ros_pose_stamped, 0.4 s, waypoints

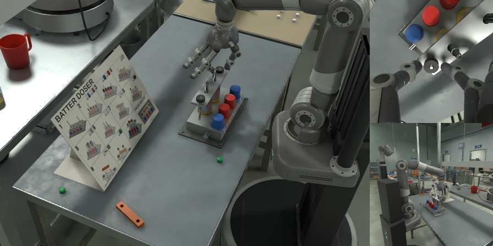R 387 -155 985, 0 0 -100, 88 47 0, 37, tips 0 -31 176, 30 119 162, 0 29 178, -30 124 158. Base. Camera 371 1246 2017, 7 -72 -69, -99 -13 3
pose: {position: {x: 0.3871, y: -0.1555, z: 0.9855}, orientation: {x: 0.515, y: 0.857, z: 0.000, w: 0.000}}
gripper: {position: 0.0367}
thumb: {thumb_x: 0.0000, thumb_y: -0.0312, thumb_z: 0.1761}
index: {index_x: 0.0303, index_y: 0.1190, index_z: 0.1620}
middle: {middle_x: 0.0000, middle_y: 0.0288, middle_z: 0.1778}
ring: {ring_x: -0.0303, ring_y: 0.1238, ring_z: 0.1579}
base: {forward: 0.0000, left: 0.0000, turn_left: 0.000}

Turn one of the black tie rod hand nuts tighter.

pose: {position: {x: 0.3871, y: -0.1555, z: 0.9838}, orientation: {x: 0.516, y: 0.857, z: -0.001, w: 0.002}}
gripper: {position: 0.0369}
thumb: {thumb_x: 0.0000, thumb_y: -0.0311, thumb_z: 0.1762}
index: {index_x: 0.0303, index_y: 0.1242, index_z: 0.1566}
middle: {middle_x: 0.0000, middle_y: 0.0292, middle_z: 0.1779}
ring: {ring_x: -0.0303, ring_y: 0.1252, ring_z: 0.1570}
base: {forward: 0.0001, left: 0.0000, turn_left: 0.001}
